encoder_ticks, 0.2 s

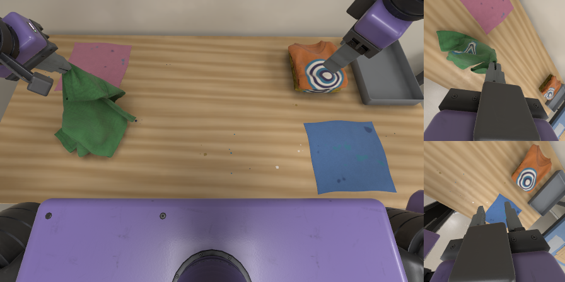R joints 103 67 115 127 -23 -139 66, 392 -237 372, 26 0 -97, 73 -65 20, 45. L joints 121 91 88 139 -56 -110 118, 410 314 326, 49 1 -87, 51 -81 27, 2. Torso joints 742. Base. Head 0 68. Camera 107 0 652, 37 0 -93, 0 -100 0
3220,2813,3352,3498,1784,466,2798,45,3424,3089,3046,3625,1416,799,3390,2,742,0,0,2048,2048,2822

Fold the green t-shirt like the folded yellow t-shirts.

3220,2813,3352,3498,1784,467,2798,45,3459,3002,3074,3592,1459,777,3354,3,742,0,0,2048,2048,2822
